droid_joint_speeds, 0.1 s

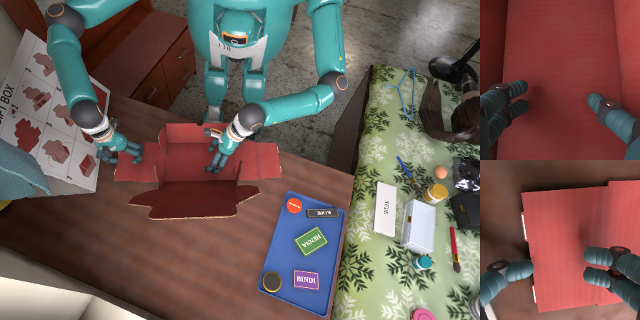R joints 69 69 -58 83 88 -76 -68, 528 -340 10, -1 12 -99, -10 99 13, 48, tips 0 -35 131, 12 30 131, -12 30 131. L joints 72 28 -52 87 67 -70 63, 506 -68 22, 7 -49 -87, -100 -3 -6, 64, tips 0 39 145, 12 -42 147, -12 -42 145. Torso joints 433. Base. Camera 966 -8 796, -51 4 -86, -3 100 6

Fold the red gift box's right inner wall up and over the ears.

[0.03, 0.09, 0.14, 0.11, 0.21, -0.09, 0.01, 0.72, 0.000, 0.000, 0.000, 0.000, 0.000, 0.000, 0.000, 0.000, 0.000, 0.00, 0.00, 0.00, 0.00, 0.00, 0.00, 0.00, 0.46, 0.000, 0.000, 0.000, 0.000, 0.000, 0.000, 0.000, 0.000, 0.000, 0.000, 0.000, 0.000, 0.00]
